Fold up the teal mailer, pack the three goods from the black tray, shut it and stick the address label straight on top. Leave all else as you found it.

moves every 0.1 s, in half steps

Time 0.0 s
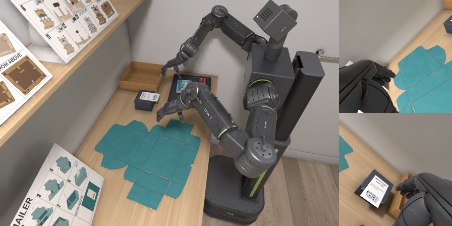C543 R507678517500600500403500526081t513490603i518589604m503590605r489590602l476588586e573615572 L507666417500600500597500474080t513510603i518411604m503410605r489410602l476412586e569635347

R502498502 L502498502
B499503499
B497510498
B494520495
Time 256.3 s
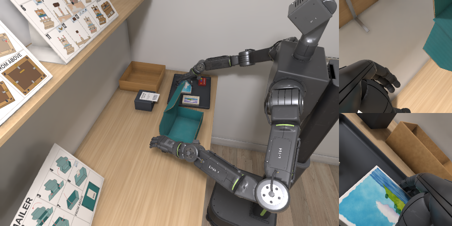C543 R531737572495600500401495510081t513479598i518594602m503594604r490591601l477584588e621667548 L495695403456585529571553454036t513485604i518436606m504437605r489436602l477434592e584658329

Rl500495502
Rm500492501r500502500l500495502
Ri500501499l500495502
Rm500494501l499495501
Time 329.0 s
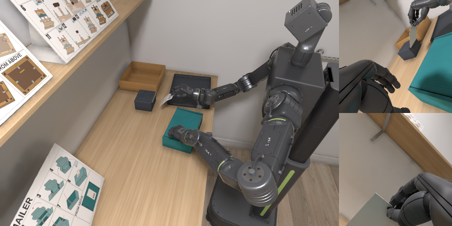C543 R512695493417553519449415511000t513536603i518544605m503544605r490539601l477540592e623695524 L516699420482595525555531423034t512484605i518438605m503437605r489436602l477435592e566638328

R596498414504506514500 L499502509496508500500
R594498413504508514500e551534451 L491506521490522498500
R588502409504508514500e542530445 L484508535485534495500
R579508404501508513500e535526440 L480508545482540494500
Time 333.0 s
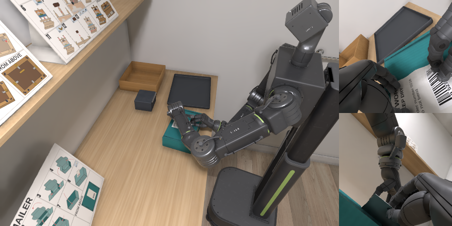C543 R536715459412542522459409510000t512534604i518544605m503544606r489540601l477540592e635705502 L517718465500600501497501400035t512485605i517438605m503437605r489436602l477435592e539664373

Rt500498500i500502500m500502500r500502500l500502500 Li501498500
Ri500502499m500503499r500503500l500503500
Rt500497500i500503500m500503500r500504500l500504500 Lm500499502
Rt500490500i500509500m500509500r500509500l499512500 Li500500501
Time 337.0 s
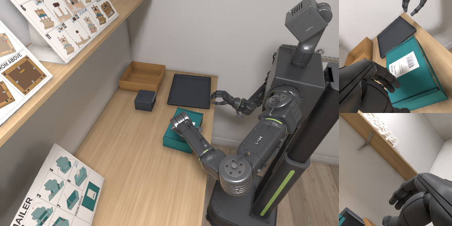C543 R567702492413542525459409512020t513523605i518555605m503555605r489555602l477557592e667691533 L521697424500600500497500400035t512485605i518438605m504437605r489436602l477435592e555644337

L502498499
R503498501t500498500i500503500m500502500r500503500l500503500 L501498497t500502500i500497500m500497500r500498500l500497500
R506492508t500492500i500508500m500508500r500509500l500508500 L499494487t500508500i500491500m500492500r500492500l500491500
R510484518t500487500i500513500m500513500r500510500l500513500 L495488478t500513500i500486500m500487500r500487500l500488499
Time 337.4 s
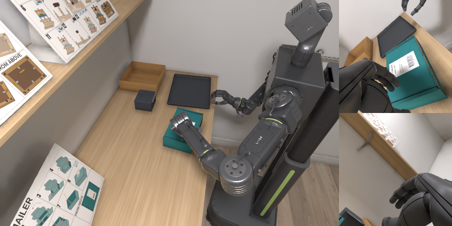C543 R567701493413542525459409512028t513519605i518560605m503560605r489560602l477562592e667690533 L521697423500600500497500400043t512488605i518432605m504432605r489432602l477429592e555644337

R511480526t500483500i500517500m500517500r500515500l500516499 L492484471t500517500i500483500m500483500r500484500l500487497
R512476528t500482500i500517500m500516500r500515501l500515498 L491482469t500513500r500488500
R512476528m500512500r500514500 L491480467l500495498
R512476528l500505498 L491480469
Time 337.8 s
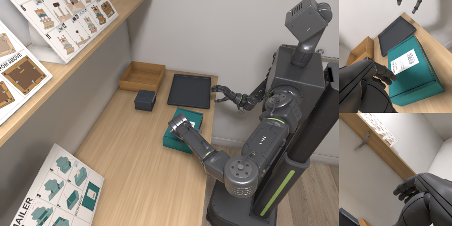C543 R569697498413542525459409512065t513501605i518578606m503578606r489578603l476579590e669686537 L519694418500600500497500400073t512504605i518418605m504418605r489418602l477419589e557641335

R512476528l500502499 L491482467i500499500
R512476528 L491482467l500499500
R512476528 L491482467
R511478526e503472527 L494482470l500499500
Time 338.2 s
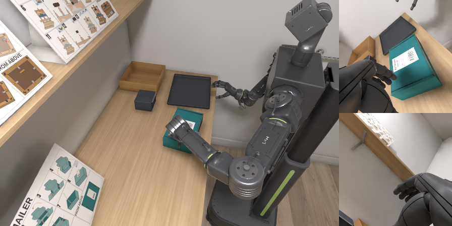C543 R571693502413542525459409512068t513499605i518579605m503579605r489580602l477578591e670682541 L517691412500600500497500400074t512504605i518417605m504417605r489418602l477417589e560639332

R508484518 L495486478
hold
hold
hold
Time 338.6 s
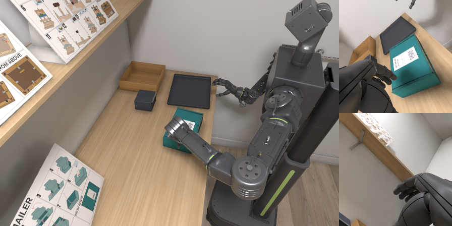C543 R571692504413542525459409512068t513499605i518579605m503579605r489580602l477578591e670679544 L516690410500600500497500400074t512504605i518417605m504417605r489418602l477418589e561638331

hold
hold
hold
hold
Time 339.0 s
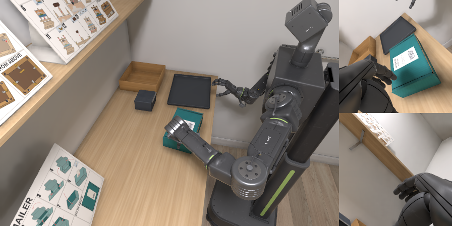C543 R571692504413542525460409512068t513499605i518579605m503579605r489580602l477578591e670679544 L516690410500600500497500400074t512504605i518417605m504417605r489418602l477418589e561638331

hold
hold
hold
hold
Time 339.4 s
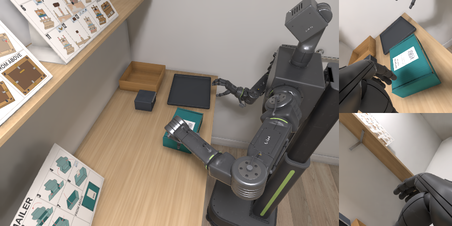C543 R571692504413542525460409512068t513499605i518579605m503579605r489580602l477578591e670679544 L516690410500600500497500400074t512504605i518417605m504417605r489418602l477418589e561638331

done
